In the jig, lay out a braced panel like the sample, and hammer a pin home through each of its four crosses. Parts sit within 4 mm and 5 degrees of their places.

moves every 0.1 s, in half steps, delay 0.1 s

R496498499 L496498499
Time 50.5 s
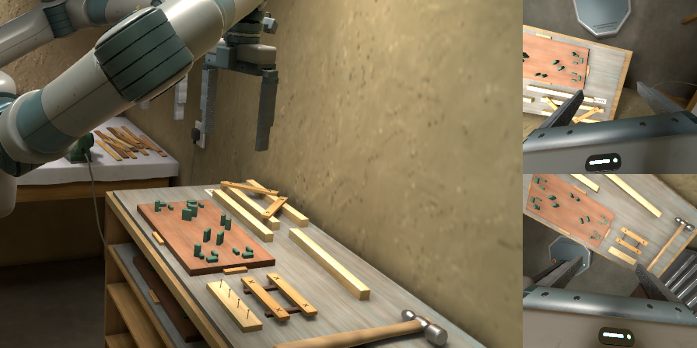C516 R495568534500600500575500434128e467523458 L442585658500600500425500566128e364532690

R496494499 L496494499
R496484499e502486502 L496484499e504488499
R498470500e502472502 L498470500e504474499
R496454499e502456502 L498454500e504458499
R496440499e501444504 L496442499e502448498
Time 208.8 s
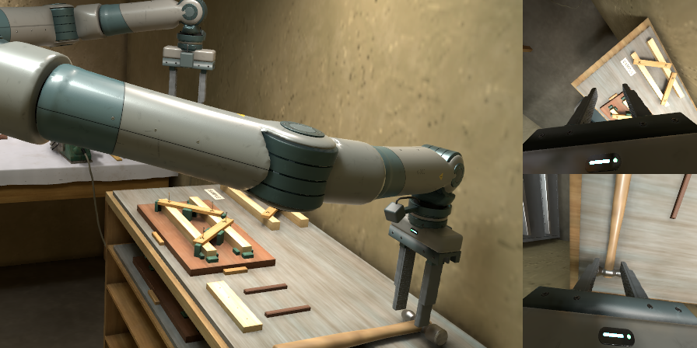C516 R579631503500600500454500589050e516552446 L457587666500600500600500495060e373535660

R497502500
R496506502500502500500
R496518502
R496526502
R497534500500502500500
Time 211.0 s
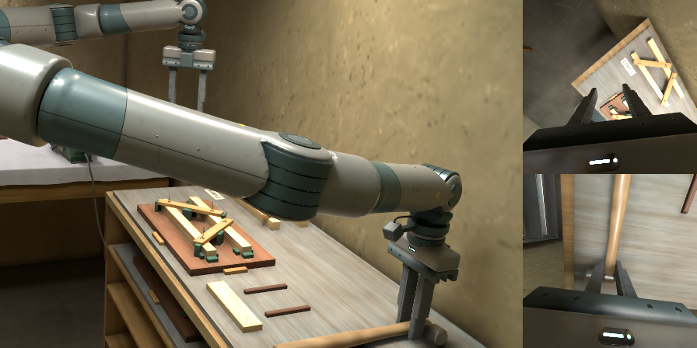C516 R580640504500600500455500589024e516556449 L457587666500600500600500495060e373535660

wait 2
R498496499
R497488498502500497500e500490493
R496476499504500491500
R492450497510500483500
R489424495515500472500
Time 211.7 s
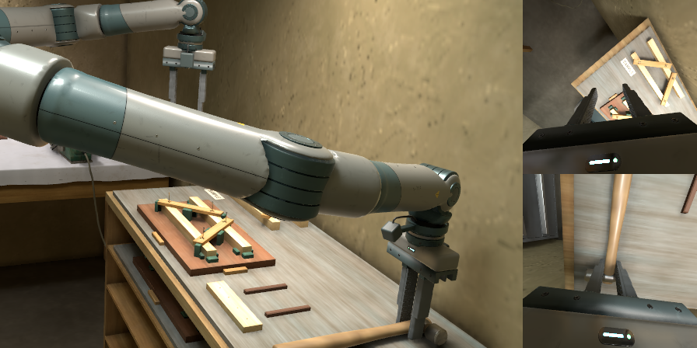C516 R580639504501600501455500589024e516555447 L457587666500600500600500495060e373535660

R483402490518500464500
R475386487522500459500
R467384484523500457500
R460384484524500456500
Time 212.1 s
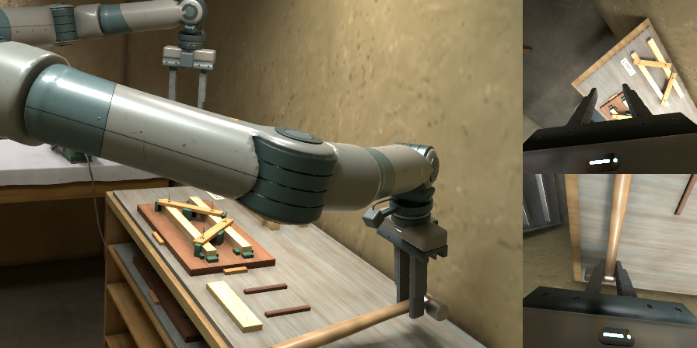C516 R578626503519598509455501589024e514550428 L457587666500600500600500495060e373535661

R454386482524500456500
R451386480523500455500
R444386475523500455500
R438384473523498455500
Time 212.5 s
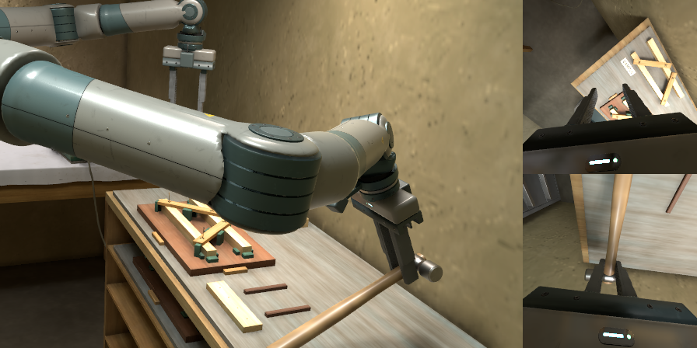C516 R572609500543588521456500590024e507545408 L457587666500600500600500495060e373535660

R432382468523498455500
R424382468523498457500
R414390480528498464500
R402404499534498473500
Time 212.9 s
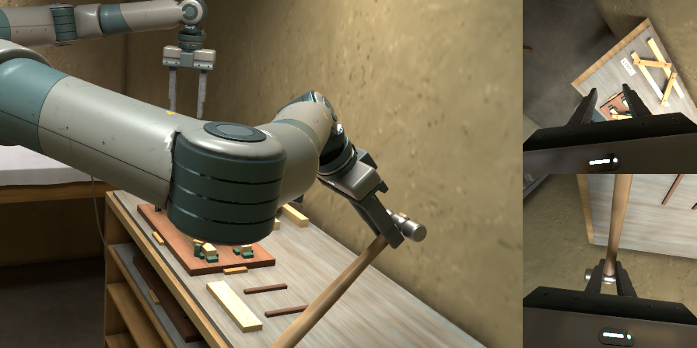C516 R563591495563571531456500590024e497542392 L457587666500600500600500495060e373535660

R400436530539496491500
R402468558539494508500e491496489
R408496577538492522500
R414508586538490530500
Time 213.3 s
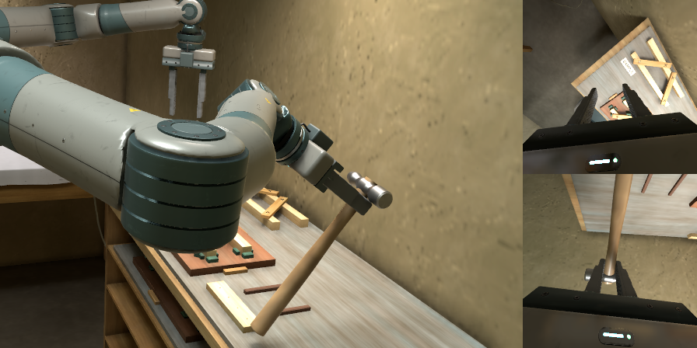C516 R548579497569557545454487588024e490541383 L457587666500600500600500495060e373535660

R416514587538490532500
R414514586538490532500
R412514585538490532500
R412514585538490532500
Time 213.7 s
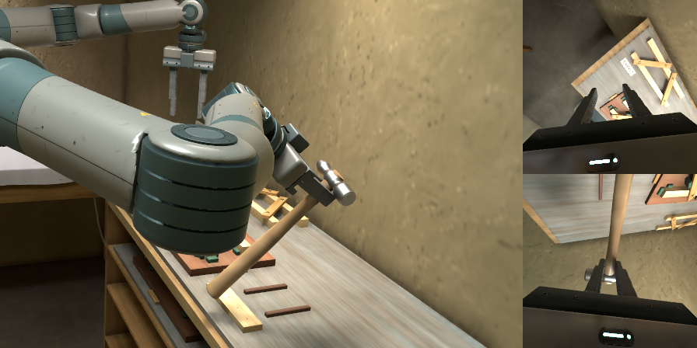C516 R535581511556557560454461580024e493542386 L457587666500600500600500495060e373535660

R414514586537490534500
R416512587538490532500
R416512587538488532500
R415510584538488532500
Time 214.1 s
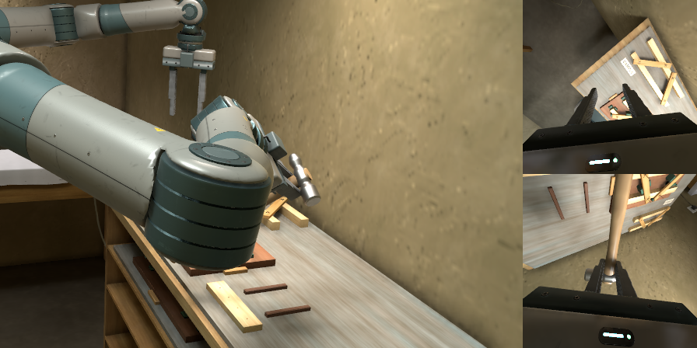C516 R521584525543552574460437567024e496548390 L457587666500600500600500495060e373535660

R415510584537490531500
R415510584538490532500
R416510583538490532500e508580550
R416510583538490532500e503590551
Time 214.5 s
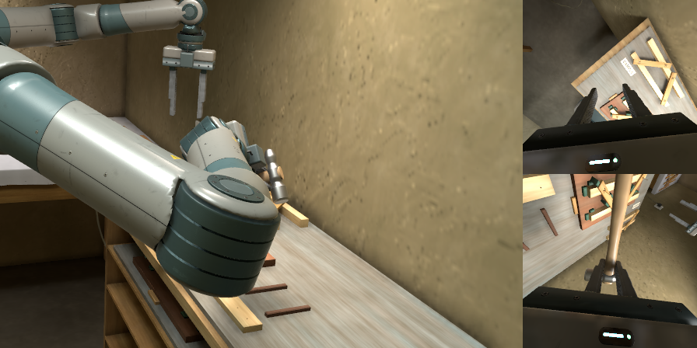C516 R509586539530541586470419550024e498558397 L457587666500600500600500495060e373535660

R417508581538490532500e494602557
R416508580537490534500e483618562
R417508581538490532500e470630562
R419508580538490532500e458636566
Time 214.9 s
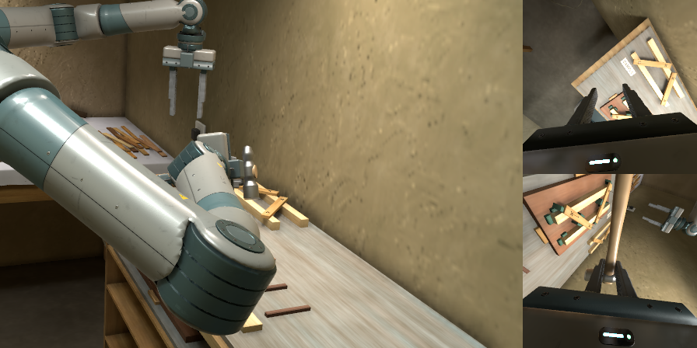C516 R496588553519527594484406530024e498574405 L457587666500600500600500495060e373535660

R422506575537490531500
R430504568533492529500
R444502551527494521500
R460502535518496516500
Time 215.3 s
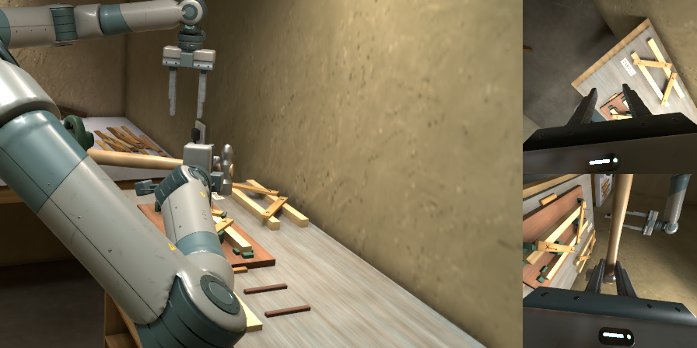C516 R484590565510510599500400510024e490595415 L457587666500600500600500495060e373535660

hold
R490498507
R494498501503500502500
hold
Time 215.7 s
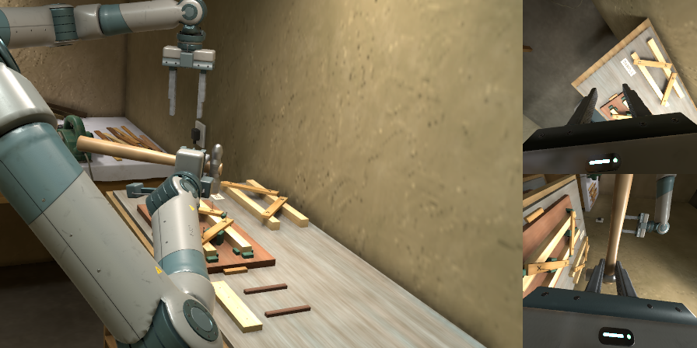C516 R479591570508503600506400502024e485603420 L457587667500600500600500495060e373535660

hold
hold
R496354519528500498500
R495260531548500495500
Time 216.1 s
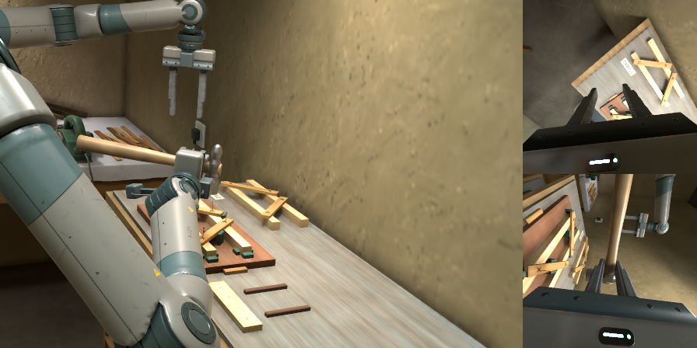C516 R479591570508502600507400502024e485604420 L457587666500600500600500495060e373535660

R493378517528500495500
R490614486488500499500
R493822458453500503500
R492872445445500505500
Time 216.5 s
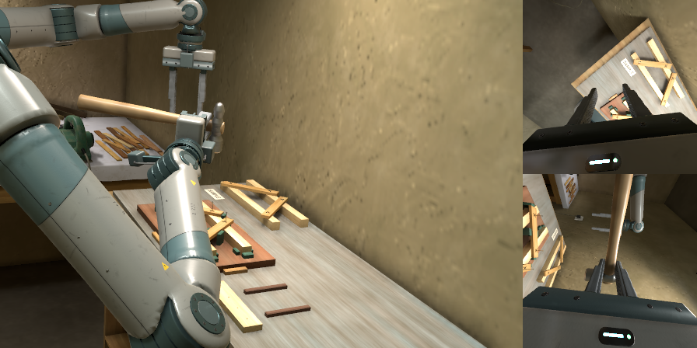C516 R478574574508490599504401489024e486606426 L457587667500600500600500495060e373535660

R493666468475500504500
R497396505514500500500
R506206533540502502500
R505128545557500496500
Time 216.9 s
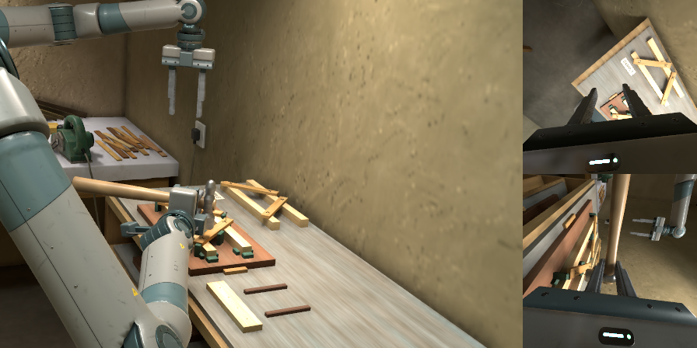C516 R477608569508506599506400505025e477610417 L457586666500600500600500495060e373535660

R497328515527498497500
R492594480488498499500
R492814453455500505500
R491870444445500505500
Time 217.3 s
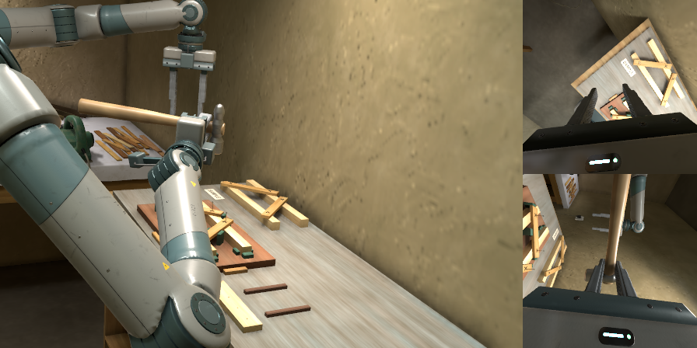C516 R478574574508490599505401490024e486606426 L457587667500600500600500495060e373535660

R492666470473500503500
R498398506514500500500
R504206535540502502500
R503126544557500496500e576472611
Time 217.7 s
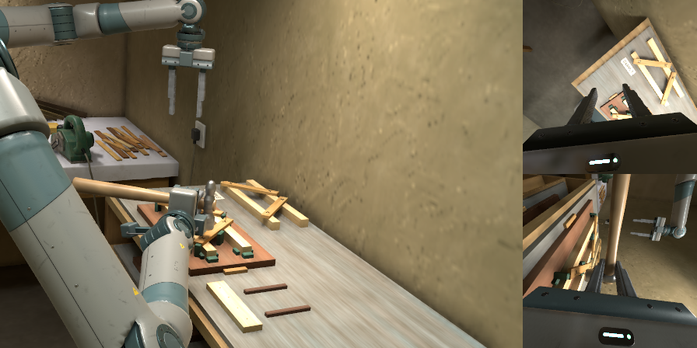C516 R477608569508506599506400506024e478609417 L457586666500600500600500495060e373535660

R497326515528498495500e530490548
R491594479487498501500e471514465
R492814453455500505500e430532413
R492870445447500506500e429532420
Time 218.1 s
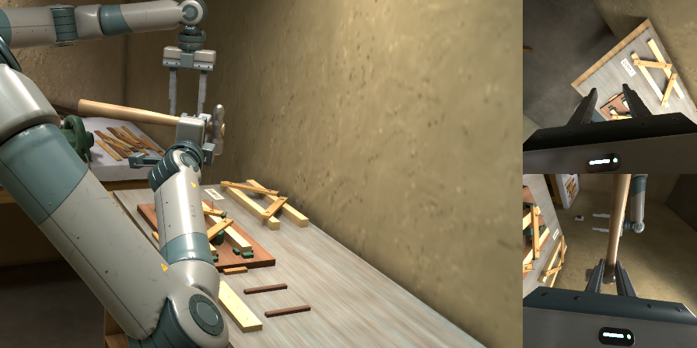C516 R478575574508490599504401490024e485606426 L457587667500600500600500495060e373535660

R494666471474500501500e470510464
R498398506516500499500
R503208534539502501500
R503128544557500496500
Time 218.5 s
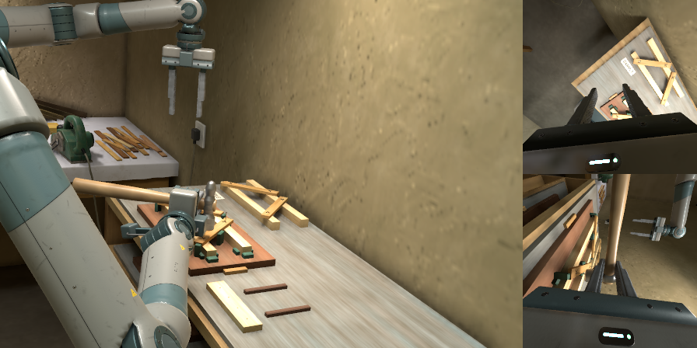C516 R477608569508506599505400505024e477610417 L457586666500600500600500495060e373535660

R497326515527498497500
R492594480487498501500
R492814453455500505500
R491870444447500506500
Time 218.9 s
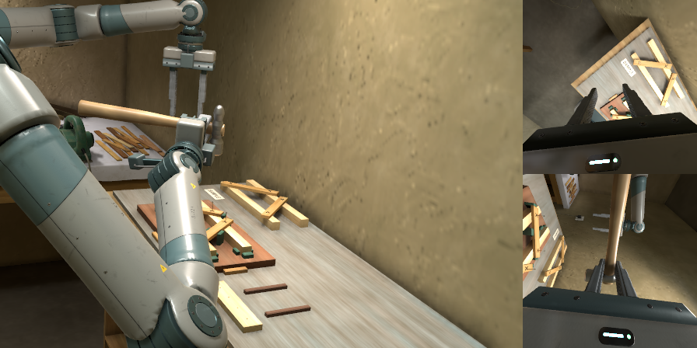C516 R478575574508490599504401490024e485606426 L457587667500600500600500495060e373535660

R492666470475500504500
R497396508514500500500
R504208535539502501500
R503128544557500496500
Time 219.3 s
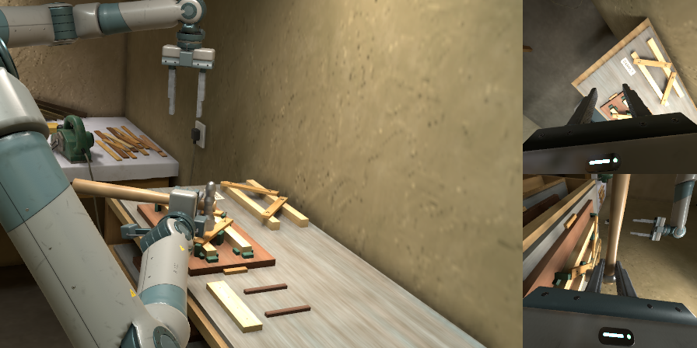C516 R477609569508506599506400505025e477610417 L457586666500600500600500495060e373535660

R497326515527500497500
R491594479487500501500
R492814453455500505500
R491870444445500505500
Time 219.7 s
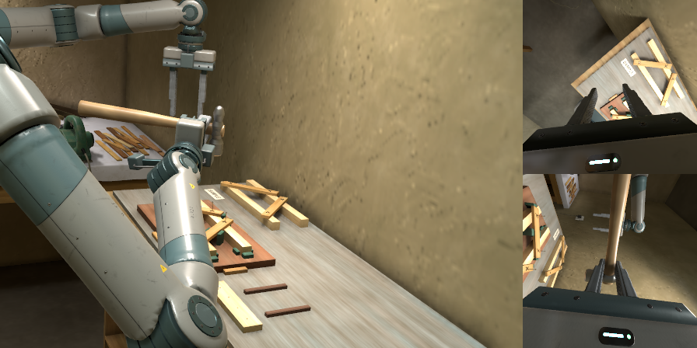C516 R478575574508490599505401490024e485606426 L457587667500600500600500495060e373535660

R495666469476500503500
R498396506516500499500
R506210533540502502500
R503128544557498496500
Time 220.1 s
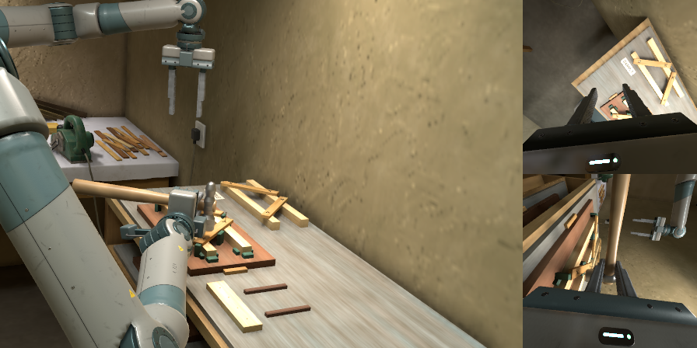C516 R477609569509506599505400505025e476610417 L457586666500600500600500495060e373535660

R497326515527498497500
R491592479487498501500
R491812454453500503500
R491870444445500505500
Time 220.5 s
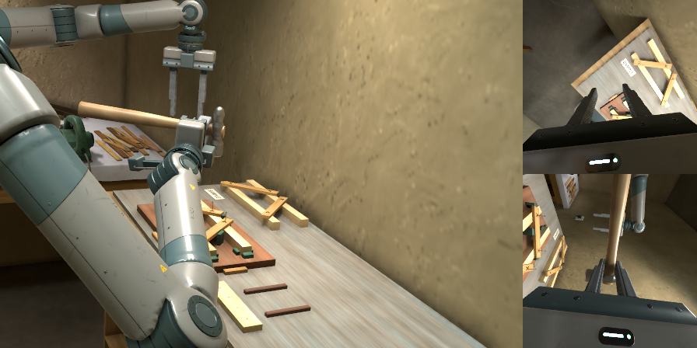C516 R478576574508490599504401489024e485606426 L457587667500600500600500495060e373535660

R494666471474500501500
R498398506514500500500
R506210533539502503500e564474573
R503126544557500496500e577474609
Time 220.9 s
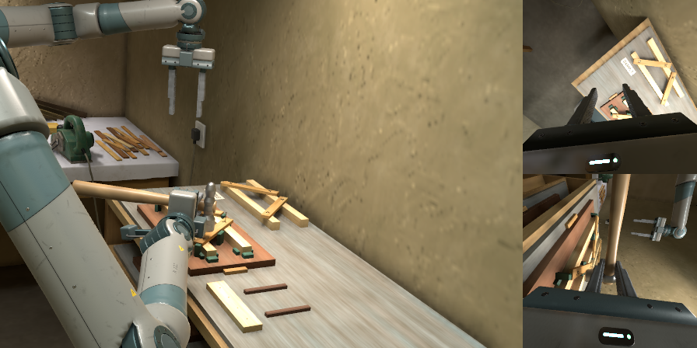C516 R477609569508506599505400506025e477610417 L457586666500600500600500495060e373535660

R497326515527498497500e530492548
R491592479488498499500e473512466
R492814453455500505500
R491870444447500506500
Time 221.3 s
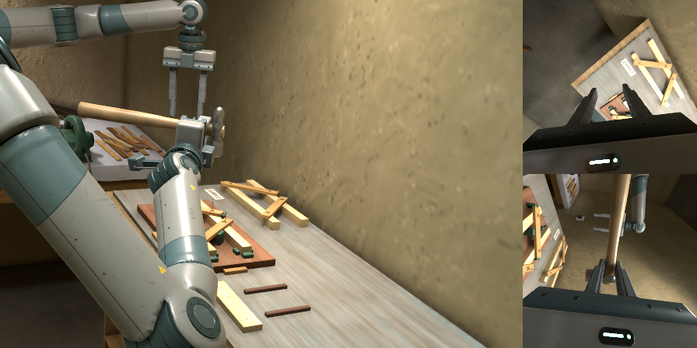C516 R478576574508490599504401490024e484607426 L457587667500600500600500495060e373535660

R494666471475500504500
R498422503510500500500
R501350516518502503500
R500358514
